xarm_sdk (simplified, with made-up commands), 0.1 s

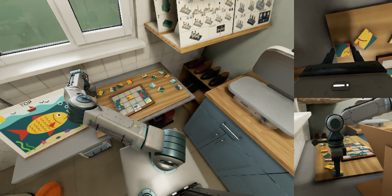R 633 352 870, 0 0 -100, 6 -100 0, 55. Camera -6 124 1538, 57 -21 -79, -35 -94 0
arm.set_servo_cartesian([632.9, 352.1, 869.7, -179.9, -0.1, 3.5])
arm.set_gripper_position(424)

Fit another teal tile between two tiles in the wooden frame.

arm.set_servo_cartesian([632.0, 352.7, 868.4, -179.8, -0.2, 3.5])
arm.set_gripper_position(316)
